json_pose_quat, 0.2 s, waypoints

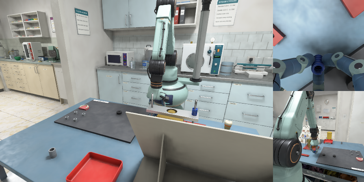R 411 32 901, 0 -1 -100, 35 -94 1, 14, tips 0 -15 146, 13 7 146, -13 8 146. Base. Camera 1071 222 1262, -86 -39 -32, -41 91 0
{"arm": {"position": [0.411, 0.032, 0.901], "rotation": [0.004, 0.984, 0.175, 0.001], "gripper": 0.014, "thumb": [0.000, -0.015, 0.146], "index": [0.013, 0.007, 0.146], "middle": [-0.013, 0.008, 0.146]}, "base": [0.000, 0.000, 0.000]}

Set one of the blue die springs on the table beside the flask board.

{"arm": {"position": [0.411, 0.032, 0.900], "rotation": [0.005, 0.984, 0.176, 0.003], "gripper": 0.000, "thumb": [0.000, -0.010, 0.144], "index": [0.005, 0.004, 0.142], "middle": [-0.005, 0.003, 0.142]}}
